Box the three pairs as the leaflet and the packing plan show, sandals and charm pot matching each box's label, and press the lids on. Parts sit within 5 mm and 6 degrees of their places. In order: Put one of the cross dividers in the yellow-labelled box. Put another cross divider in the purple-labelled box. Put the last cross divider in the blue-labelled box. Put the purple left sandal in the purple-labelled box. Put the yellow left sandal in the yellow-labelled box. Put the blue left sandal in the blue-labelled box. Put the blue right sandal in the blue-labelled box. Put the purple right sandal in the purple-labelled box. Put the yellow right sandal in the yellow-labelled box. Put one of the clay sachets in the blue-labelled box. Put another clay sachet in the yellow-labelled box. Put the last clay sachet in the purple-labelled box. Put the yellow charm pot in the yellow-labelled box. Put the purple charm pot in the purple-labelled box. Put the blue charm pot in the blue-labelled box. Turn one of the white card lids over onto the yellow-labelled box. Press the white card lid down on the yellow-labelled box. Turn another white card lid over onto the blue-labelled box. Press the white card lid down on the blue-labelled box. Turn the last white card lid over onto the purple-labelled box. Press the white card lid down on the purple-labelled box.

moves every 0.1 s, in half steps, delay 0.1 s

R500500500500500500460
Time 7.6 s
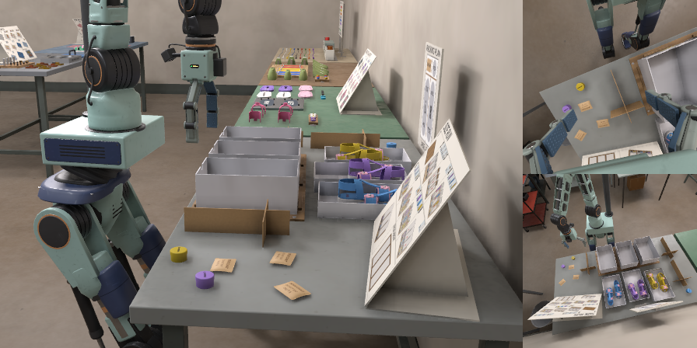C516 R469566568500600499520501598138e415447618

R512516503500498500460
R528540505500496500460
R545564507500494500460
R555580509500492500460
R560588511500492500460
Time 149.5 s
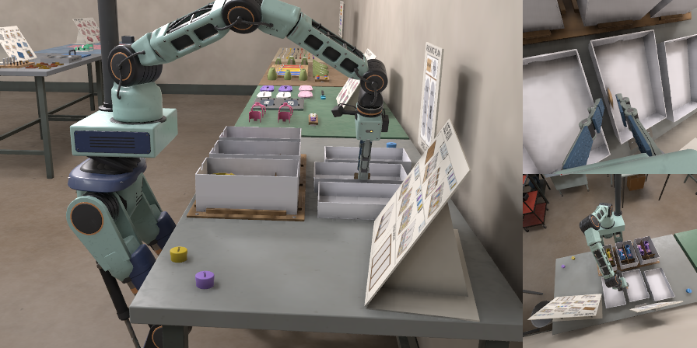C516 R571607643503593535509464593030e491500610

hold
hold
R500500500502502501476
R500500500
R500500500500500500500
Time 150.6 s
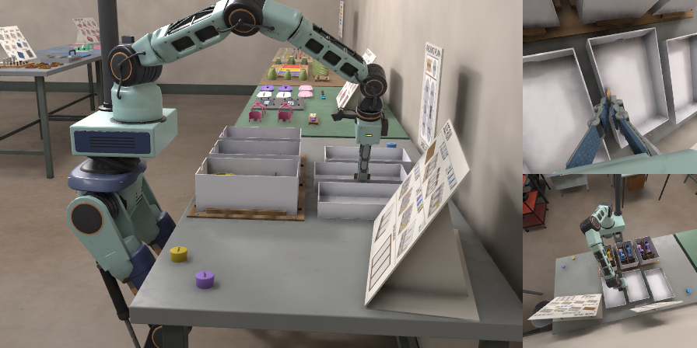C516 R571608643503593536509464593006e492502611

R495436481
R482418508
R467418549
R458424578
R451436595497498501500
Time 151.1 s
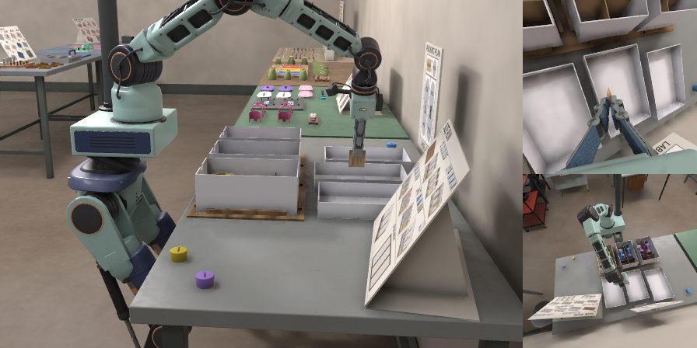C516 R566590648503593536509464593006e486490612

R450452603
R447464610e473450541
R444474611e477458540
R443482613e479464546
R445490616e484470550
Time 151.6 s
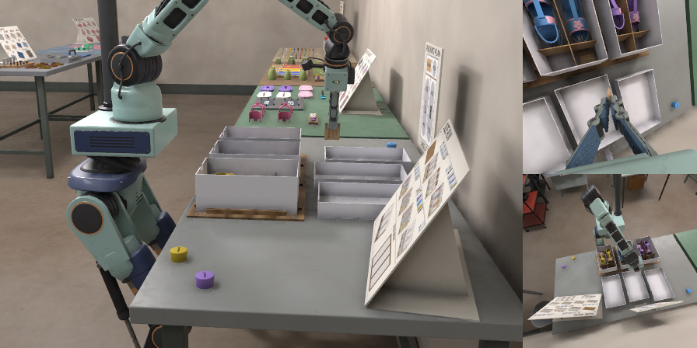C516 R551579677503594535509465593006e478474624

R443496615500500500500e488476551
R443498615
R444498611
R444500611502500501500
R444500611
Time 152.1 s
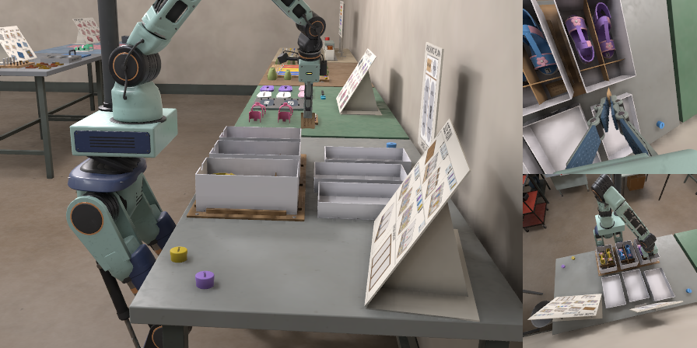C516 R534578713503594535509465593006e474466642

R456498592
R466498568
R484500534
R493500512
R500500500
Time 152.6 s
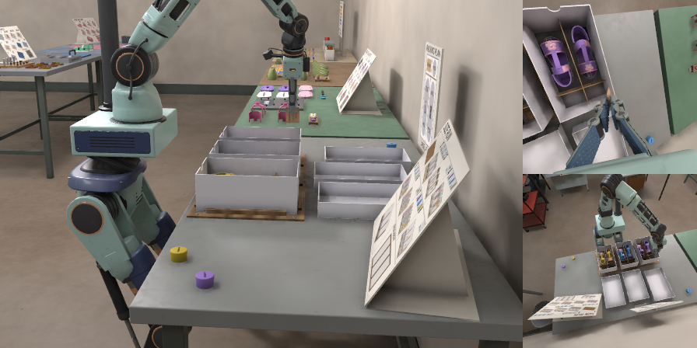C516 R527578728503594535509465593006e473465651

R500500500502500501500
R500506500
R501528503503500499500
R500552506
R501570509
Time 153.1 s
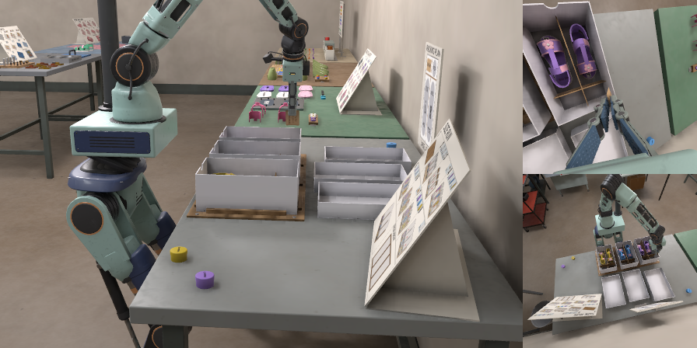C516 R527582729503593536509464593006e475466651

R501578509
R501578507
R500574506
R500560506
R500544504500500500508
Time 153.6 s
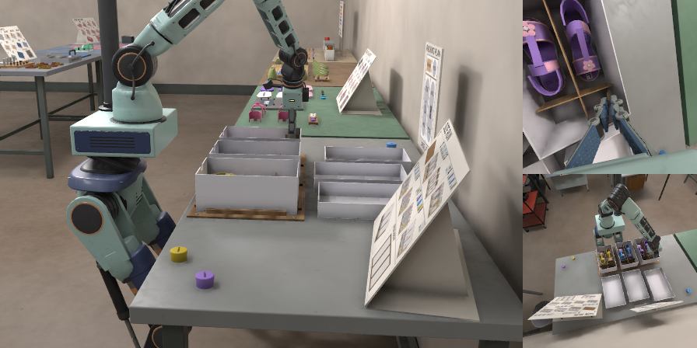C516 R527603731503593537509463593006e485476656

R501522503
hold
R500500500
R499498497
R499486493
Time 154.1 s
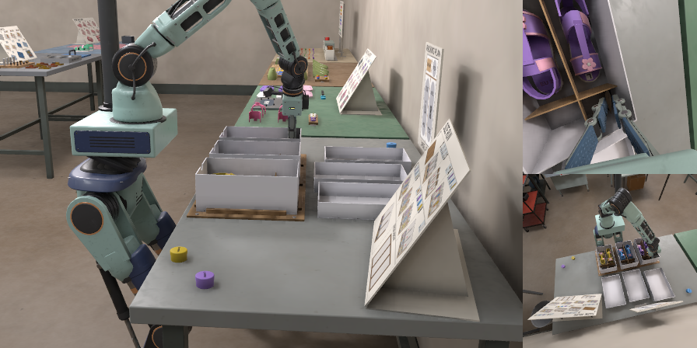C516 R527607732503593537509463593014e488480658

R499472491e490486481
R498468488
R498472488
R499482493
hold
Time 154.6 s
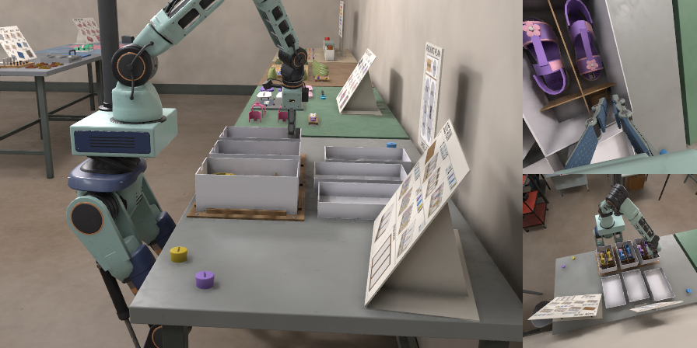C516 R527601729503593537509463593014e485476654

hold
hold
R500468500
R498436495498500499500
R490426470497498497500
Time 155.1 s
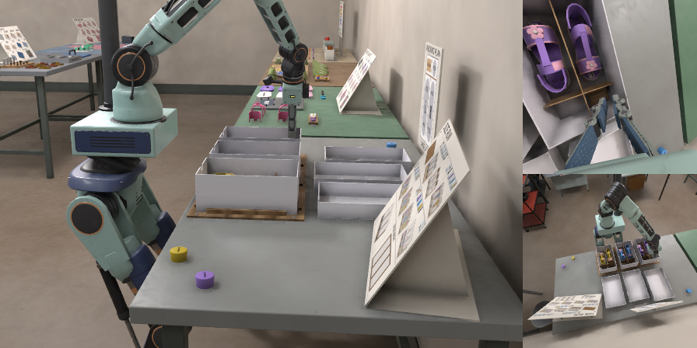C516 R527596729503593536509463593014e483474653

R481438440494496493540
R471464411492494493500
R463490394492494493500
R460500385492494493500
R459500382490492492500
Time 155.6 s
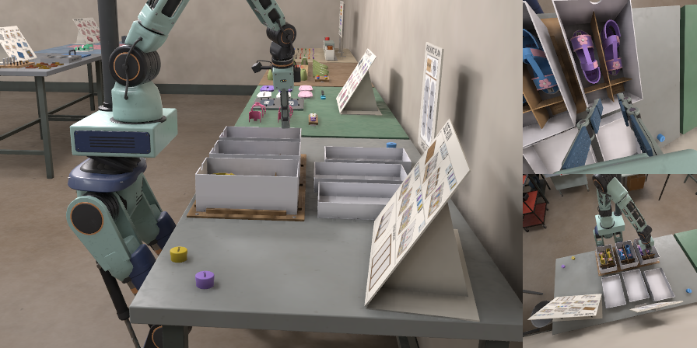C516 R520585707509595531502469595042e467461644

R460500385490492494500
R461502383490492494500e434476465
R460502385489492495500
R460500385488492497500
R460500387490492498500
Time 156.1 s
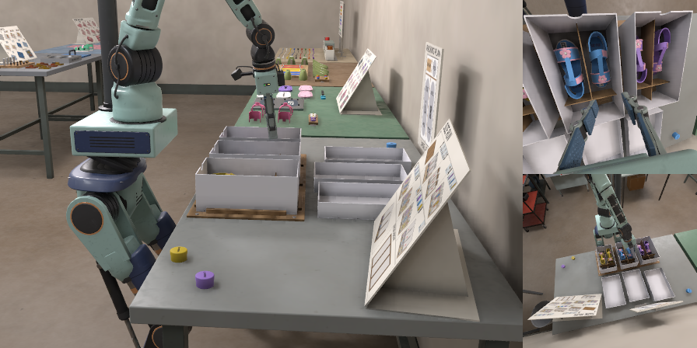C516 R507585672513597522493479597054e444452633

R461500383490492498500
R461500383490492498500
R460500385490492498500
R459500382489492500500
R461498383489492500500e469496502
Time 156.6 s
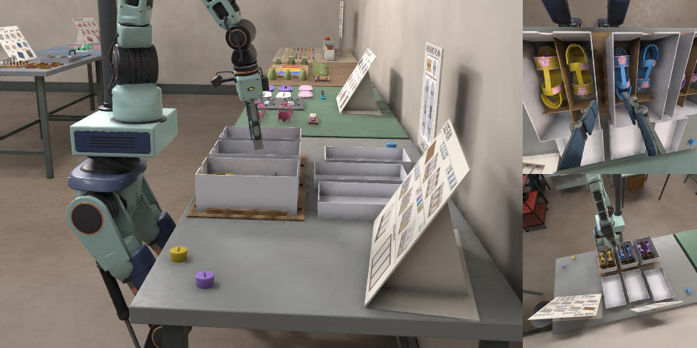C516 R497585643514598516485486598054e432449634

R461498383489492500500e474498496
R459500382488492502500
R460504380488492502500
R460506385490492503500
R461510383491492505500
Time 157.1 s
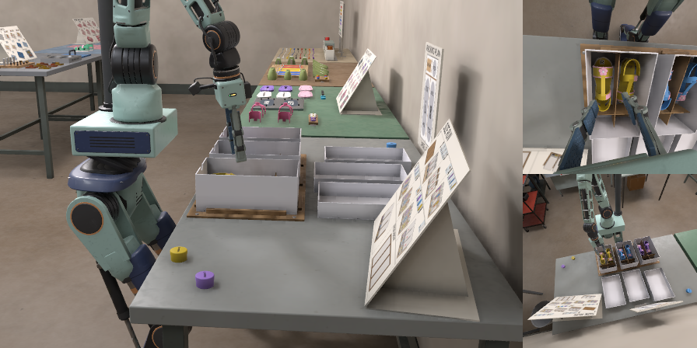C516 R485586611513599509478495597054e426449630

R460514380491490505500
R461520383491490505500
R461524383491492505500e485526429
R461530383491492505500
R461534383493492506500
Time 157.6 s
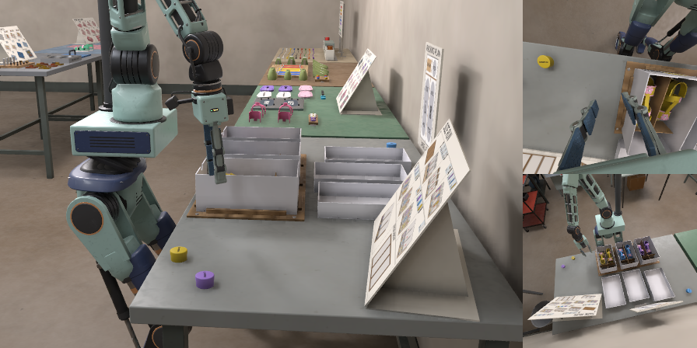C516 R474591580508600504469499595054e421454613

R461536387495492507500
R463538388495490507500
R462540385495490507500
R463540388495492507500
R469534406496492505500e492548445
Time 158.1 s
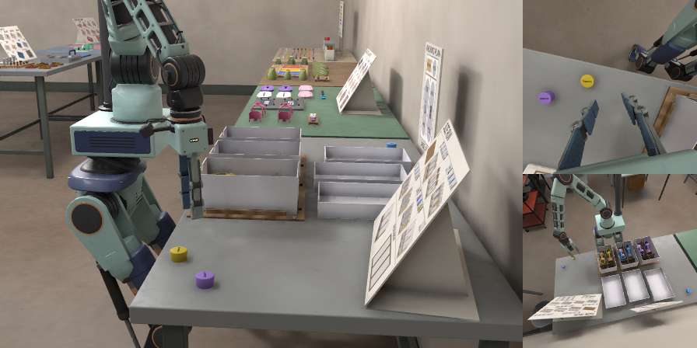C516 R463601549503600502461499592054e418466593

R477526428496494505500e493540458
R487516458
R497506486
hold
hold
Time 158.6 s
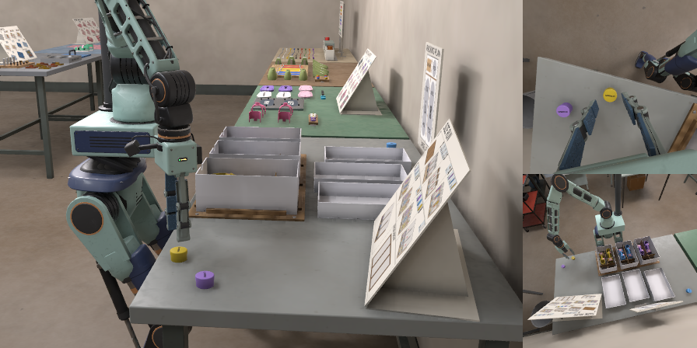C516 R458606536500600500458500591054e416475583

R500522500
R499544502
R499554502
R500546500
R500530500
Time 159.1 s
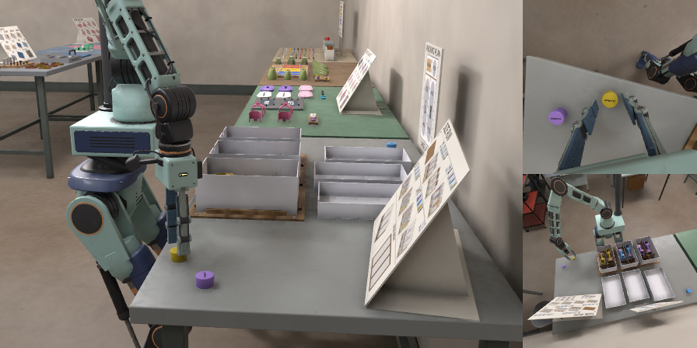C516 R458615537500600500458500591054e418479580

hold
hold
R500498500499498502478
hold
R500500500500500500500
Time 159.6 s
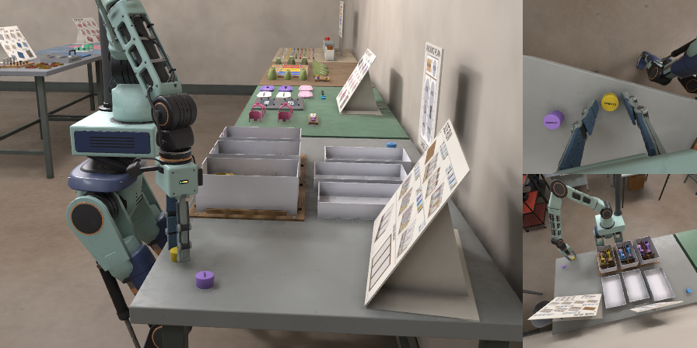C516 R458617537499600500457500590051e419481578

R500500500
hold
hold
R500500500500500500497
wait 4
R502468501
R506434507
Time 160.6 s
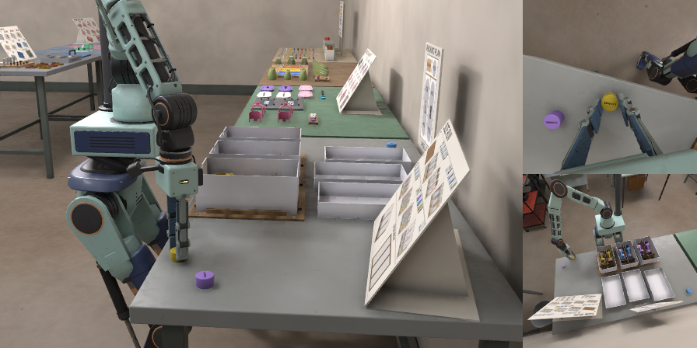C516 R458616537500600500457500590034e419481578

R523414529
R540412551
R551416566500500500500
R557424573
R563434579e518460557
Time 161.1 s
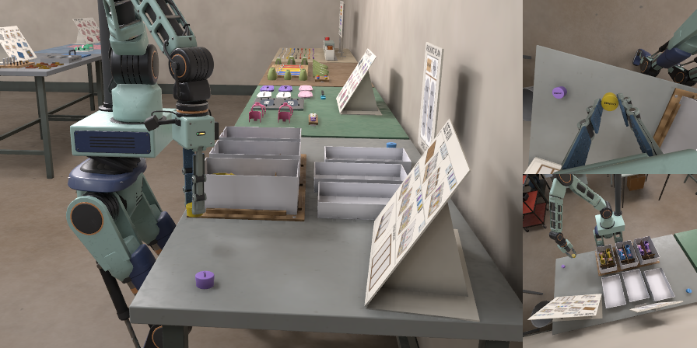C516 R468593548500600499457501591034e420467593

R566448583e518468551
R571462591e527474545
R574476595e533482537
R573490592e535490525
R574502595e540498518
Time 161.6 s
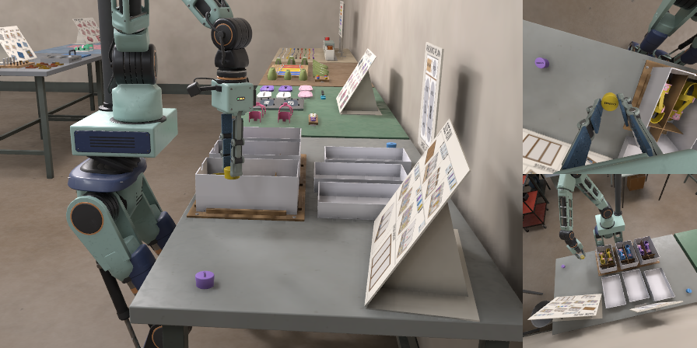C516 R487582572500600499458501591034e427458607

R577508598e545502512
R577512598e549506507
R573514592e552510504
R571516587e554514505
R563516579e550516505
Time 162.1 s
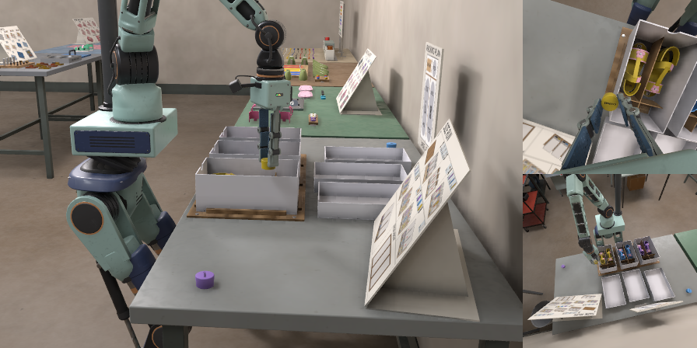C516 R508585599499600499458500591034e440458611

R548514563e542514504
R526506532e523508501
R509502510
R500500500
hold
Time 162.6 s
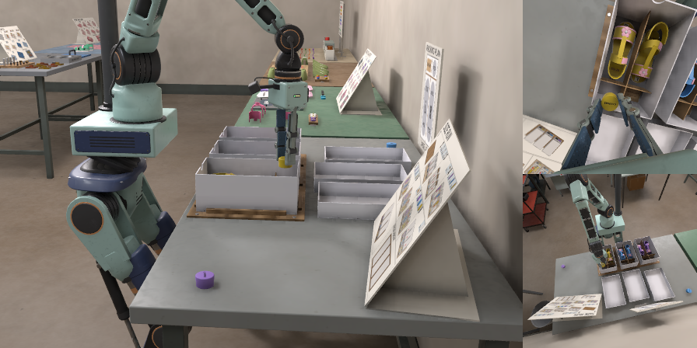C516 R516587610500600500458500591034e449461612

hold
hold
R503518499500502500500
R503538499
R503548499
R500550500
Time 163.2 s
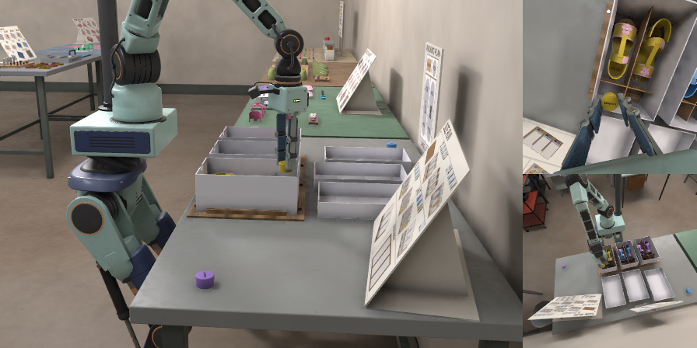C516 R517591609500600500458500591034e452463610

R498552499
R498554499
R500552500
R500552500
R500550500
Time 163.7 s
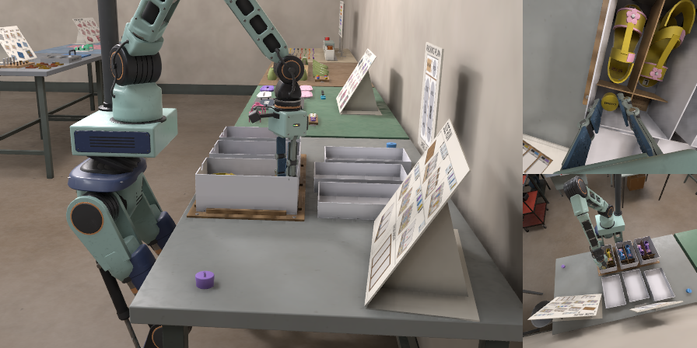C516 R517606609500600500458500591034e460469606

R500546500
R500528500
Re504506495
hold
hold
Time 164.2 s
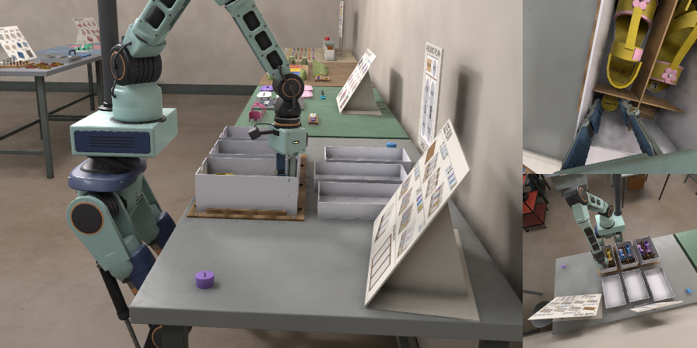C516 R517615609500600500458500591034e465474604

R500502500499500502504
hold
hold
hold
hold
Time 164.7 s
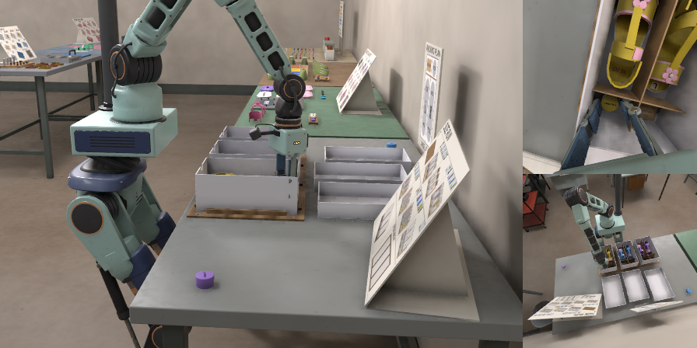C516 R517615609499600500458500591039e466474604

hold
R500470500
R500442500501500498500
R498430499
R500430500
R502430501
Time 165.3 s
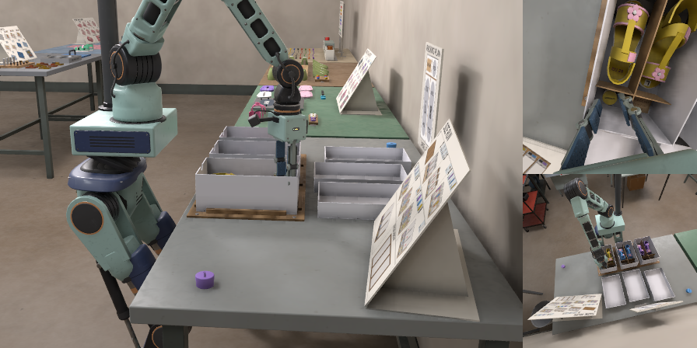C516 R517605609500600500458500591039e459469606

R498430495
R487438469
R474454437502500501515e448486490
R461474409e450496473
R454492391e458504466
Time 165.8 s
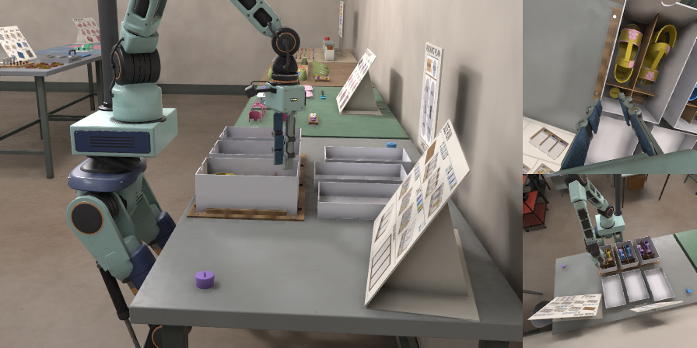C516 R514588603500600500458500591040e447461609

R454500384500500500500e463510463
R453502386e466514462
R451502385
R453502386
R453502386
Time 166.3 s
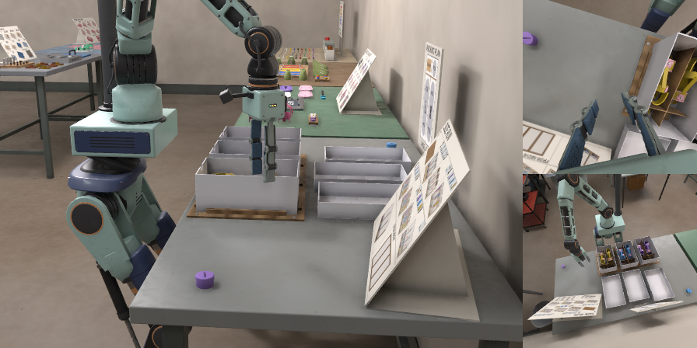C516 R501587571500600501458500591054e436464599

R452506384
R451516385
R453524386e475544445
R454534389
R457540394
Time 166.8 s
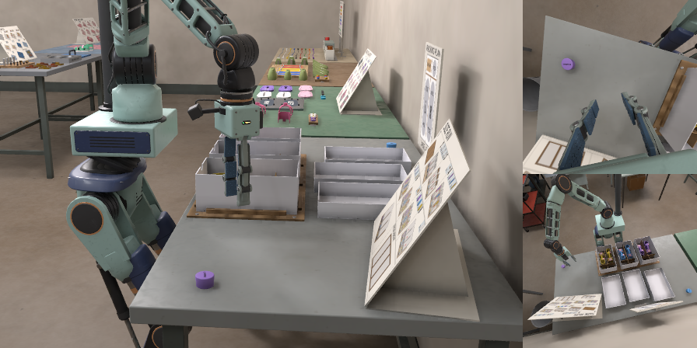C516 R487590540500600501458499591054e429473586

R458548395498500499500
R459552399
R464550414
R474540436
R486522464
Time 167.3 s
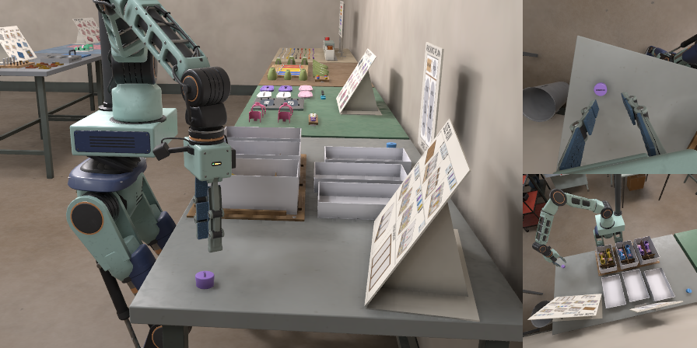C516 R475602513500600501458499591054e426491572

hold
hold
hold
R503500499
hold
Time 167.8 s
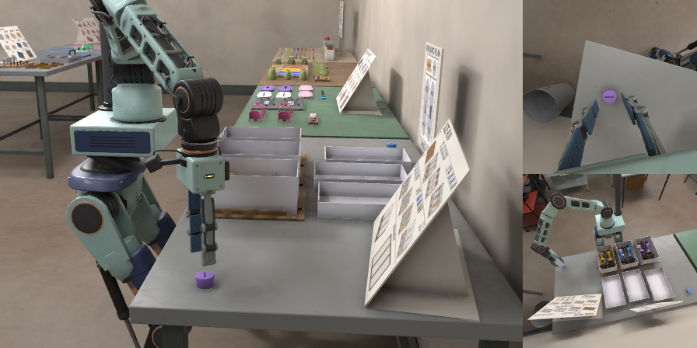C516 R473605508500600500458500591054e426494570

R503506499
R504518500500498500500
R506530500
R504538500
R500540500
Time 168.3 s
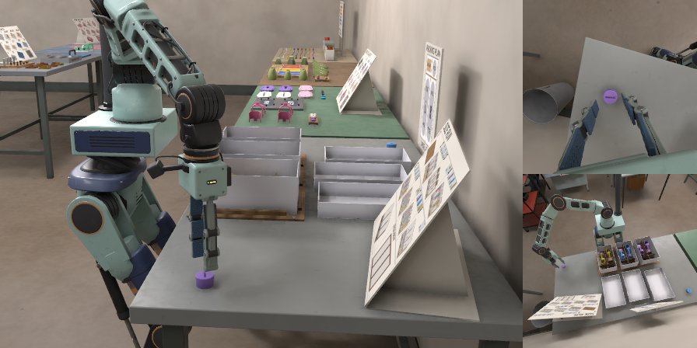C516 R474609508500600500457500590054e427497569

R498536499
R499528502
hold
R500502500
R500500500500500500478
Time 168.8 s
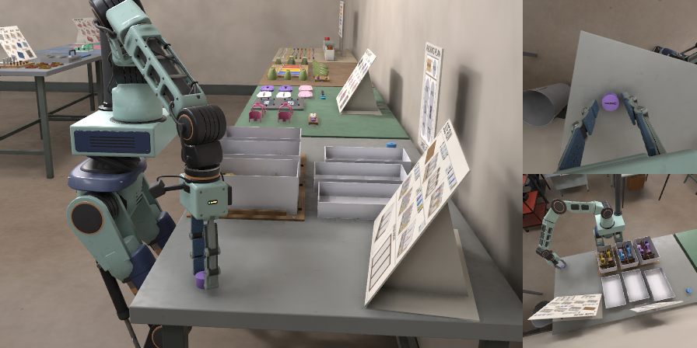C516 R474617508500600500457500591054e428501567

hold
hold
hold
hold
hold
R500478500e492492503
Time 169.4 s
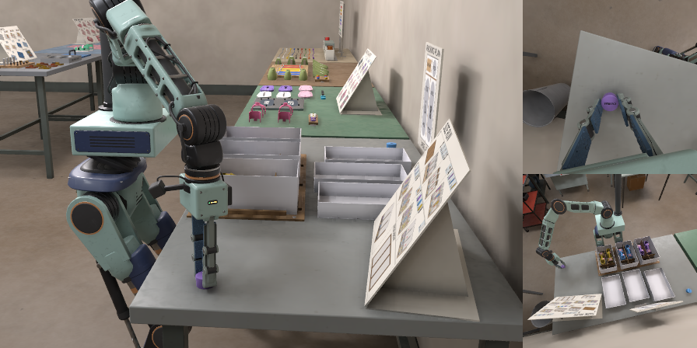C516 R474617508500600500458500591034e428501567

R500456500
R498450499
R500458500
R500476500
R500490500
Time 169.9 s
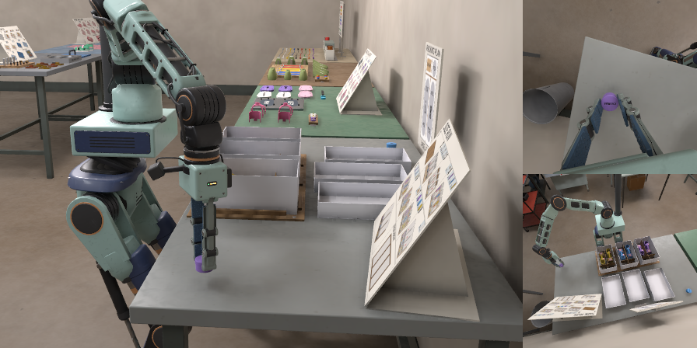C516 R474608508500600500457500591034e427496569

R500500500
hold
hold
B501503500
B501507500
B502512500
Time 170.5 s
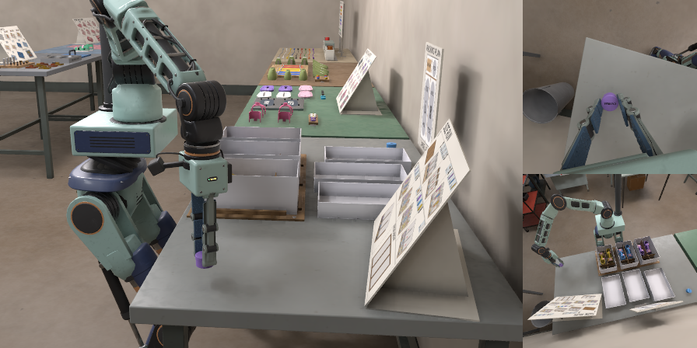C516 R474607508500600500458500591034e427496570

B504516500
B505521499
B506525499
B506529500
B507531500
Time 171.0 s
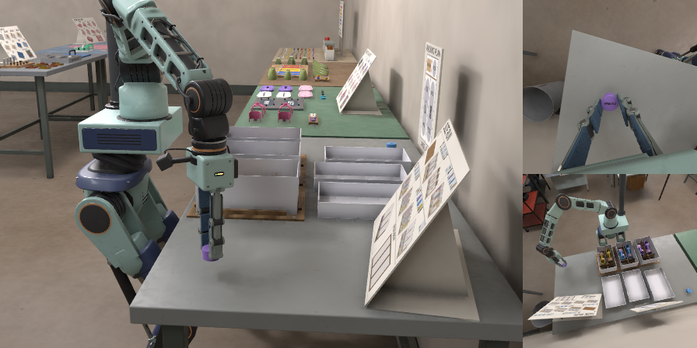C516 R477607518500600500458500591034e430496579

B507533499
B508535499
B508535500
B508537500
B508537499
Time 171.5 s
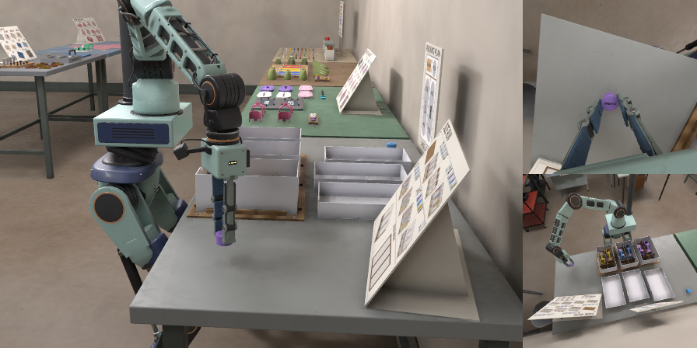C516 R483606535500600500458500591034e435496597

B508535499
B507534499
B507532500
B506529500
B506526499
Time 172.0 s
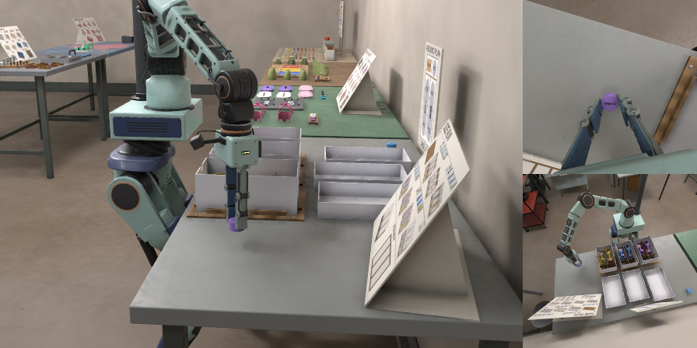C516 R488606555500600500458500591034e441496616

B505522499
B504518500
B503514500
B502509500
B501504500
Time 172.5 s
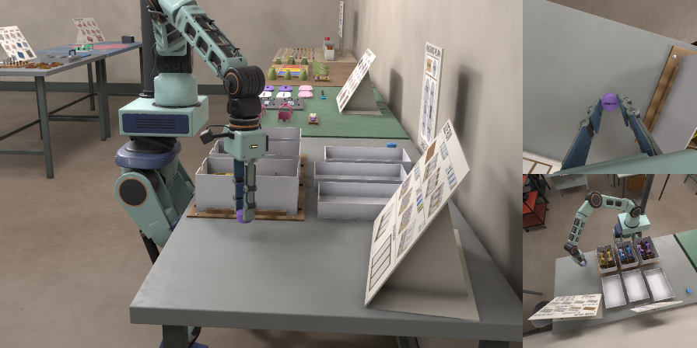C516 R491606566500600500458500591034e444496627

hold
hold
hold
hold
R506480528
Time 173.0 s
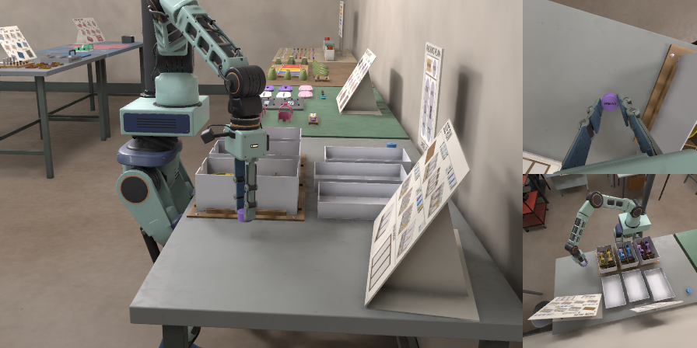C516 R492606566500600500458500591034e445496628

R513456559
R518436583
R522432595
R522432600
R523434604
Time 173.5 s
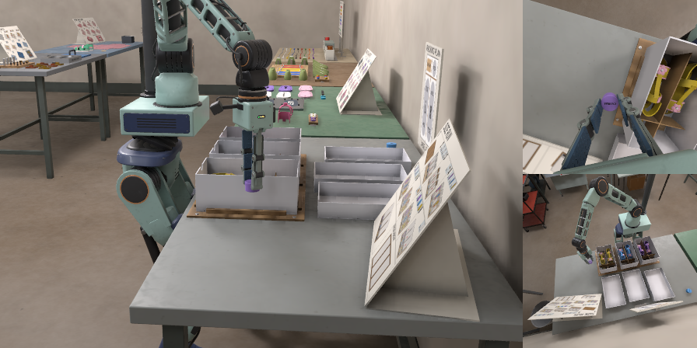C516 R496592586500600499458501591034e444480639

R524442607e497438566
R527450610e499446566
R528458617e504450571
R526466616e507456568
R527476619e508462566
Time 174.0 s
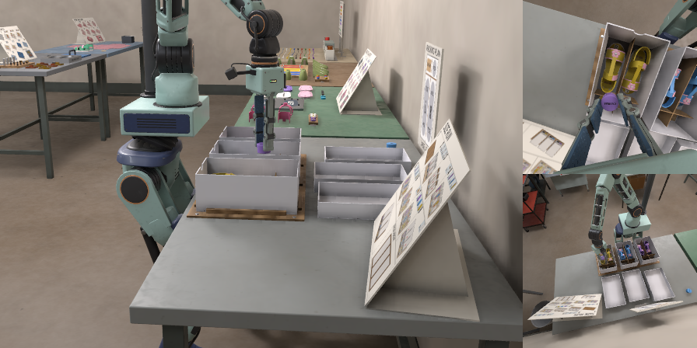C516 R503578616500600499458501591034e444462659

R528484622
R530492624
R527500621502500501500
R528506622
R528508622
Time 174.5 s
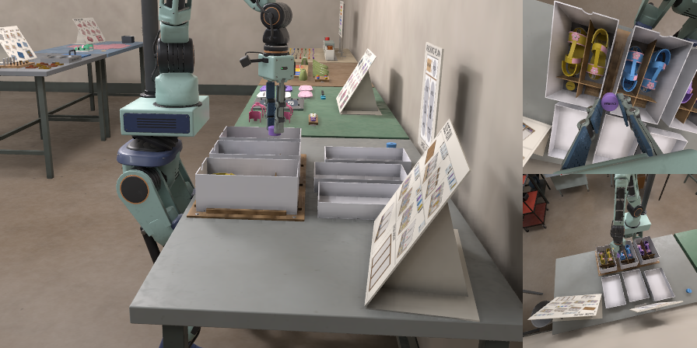C516 R511576649500600499458501591034e447453677

R528512622
R527516621e520498519
R527520619
R527524619
R526526618502500501500
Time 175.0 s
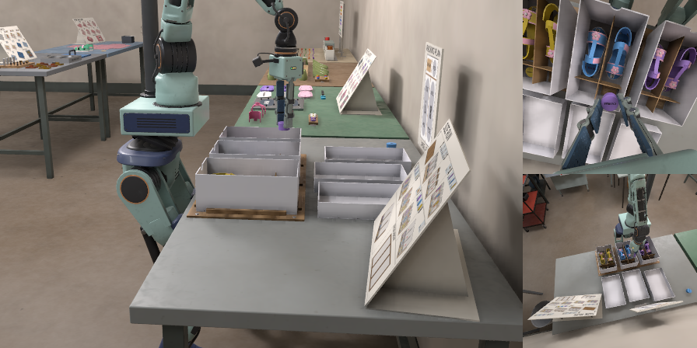C516 R519580683500600499458501591034e453451686

R526526612
R524526596
R519520577
R509510541
hold
